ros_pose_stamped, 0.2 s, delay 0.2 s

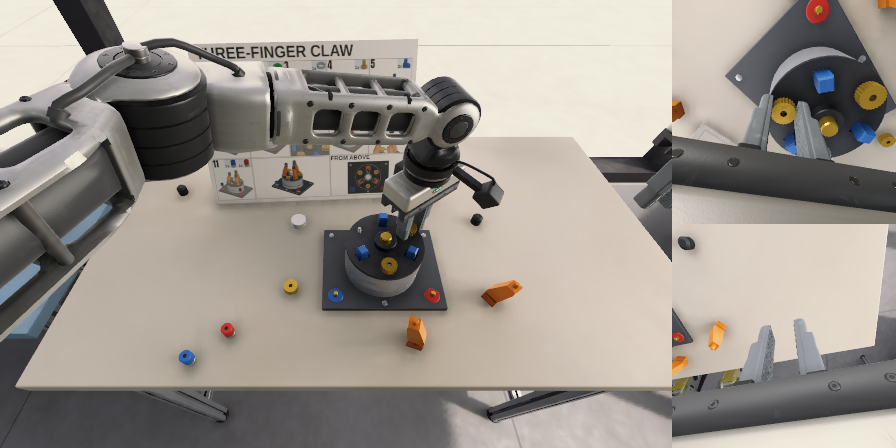R 399 -437 192, -1 0 -100, 1 -100 0, 22. L 427 -125 93, 0 -1 -100, -58 81 0, 24. Base. Head 0 52. Camera 115 -1 494, 62 0 -78, 0 -100 0
right_pose: {position: {x: 0.3988, y: -0.4373, z: 0.1924}, orientation: {x: -1.000, y: -0.005, z: 0.003, w: 0.002}}
right_gripper: {position: 0.0220}
left_pose: {position: {x: 0.4268, y: -0.1248, z: 0.0927}, orientation: {x: 0.306, y: -0.952, z: 0.003, w: 0.003}}
left_gripper: {position: 0.0240}
base: {forward: 0.0000, left: 0.0000, turn_left: 0.000}
head: {pan: -0.001, tilt: 0.902}

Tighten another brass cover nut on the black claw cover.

right_pose: {position: {x: 0.3988, y: -0.4368, z: 0.1922}, orientation: {x: -1.000, y: -0.005, z: 0.003, w: 0.001}}
left_pose: {position: {x: 0.4286, y: -0.1217, z: 0.0917}, orientation: {x: -0.154, y: -0.988, z: -0.002, w: 0.001}}
left_gripper: {position: 0.0000}
